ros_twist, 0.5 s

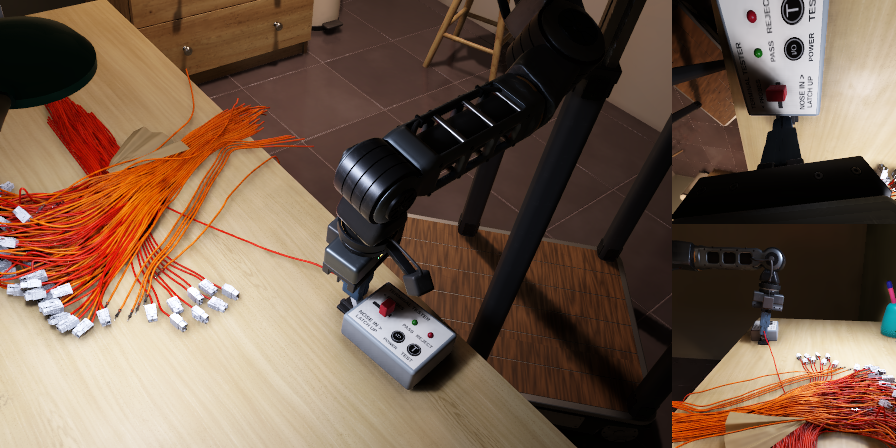R 381 609 44, 0 -19 -98, 50 85 -17, 1. Camera 388 1179 697, 4 -72 -69, -98 -15 10

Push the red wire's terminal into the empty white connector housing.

twist: {linear: {x: 0.003, y: 0.001, z: 0.001}, angular: {x: 0.02, y: 0.02, z: 0.00}}
gripper: {position: 0.000}
